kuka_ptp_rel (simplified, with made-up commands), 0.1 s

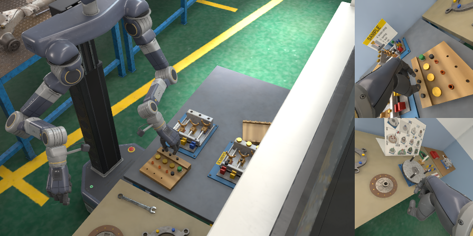R joints 107 54 -77 111 34 -83 39, 356 -521 222, 0 0 -100, 67 -75 0, 10, tips 18 29 106, 18 65 108, 6 43 74, -10 40 66, -21 39 59. L joints 5 27 -70 87 -10 -86 71, 438 -29 62, 0 4 -100, -99 -11 0, 12, tips 15 -27 125, 15 -66 126, 6 -43 75, -10 -40 66, -21 -39 60. Torso joints 619. Base. Camera 1122 -849 1358, -43 55 -71, 80 60 -2

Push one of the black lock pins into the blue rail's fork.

R: GRIP(10.4)
L: PTP_REL {A1 -0.01, A2 -0.29, A3 -0.11, A4 -0.53, A5 -0.30, A6 0.58, A7 0.26}
L: GRIP(12.1)
